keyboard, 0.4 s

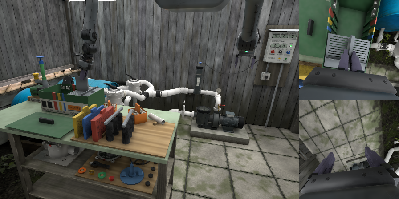R 688 216 1321, 0 100 0, -91 0 42, 94. L -443 294 1200, -33 94 9, 26 0 96, 12. Base. Camera 1373, 1 35 94, 100 -2 0

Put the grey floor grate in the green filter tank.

L> f49 x4
